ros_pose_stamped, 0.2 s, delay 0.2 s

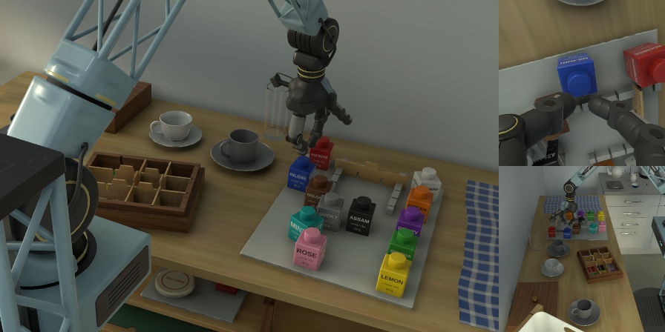R 753 -189 131, 12 -4 -99, 96 -26 12, 12, tips 0 -19 176, 30 125 157, 0 17 178, -30 125 157. Base. Camera -494 -529 849, 79 31 -53, 40 -91 7
pose: {position: {x: 0.7534, y: -0.1892, z: 0.1309}, orientation: {x: 0.793, y: 0.607, z: 0.036, w: 0.051}}
gripper: {position: 0.0125}
thumb: {thumb_x: 0.0000, thumb_y: -0.0188, thumb_z: 0.1757}
index: {index_x: 0.0303, index_y: 0.1246, index_z: 0.1571}
middle: {middle_x: 0.0000, middle_y: 0.0170, middle_z: 0.1778}
ring: {ring_x: -0.0303, ring_y: 0.1246, ring_z: 0.1571}
base: {forward: 0.0000, left: 0.0000, turn_left: 0.000}

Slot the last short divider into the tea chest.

pose: {position: {x: 0.8254, y: -0.2841, z: 0.1280}, orientation: {x: 0.700, y: 0.711, z: 0.047, w: 0.046}}
gripper: {position: 0.0127}
thumb: {thumb_x: 0.0000, thumb_y: -0.0189, thumb_z: 0.1756}
index: {index_x: 0.0303, index_y: 0.1247, index_z: 0.1574}
middle: {middle_x: 0.0000, middle_y: 0.0171, middle_z: 0.1777}
ring: {ring_x: -0.0303, ring_y: 0.1246, ring_z: 0.1573}
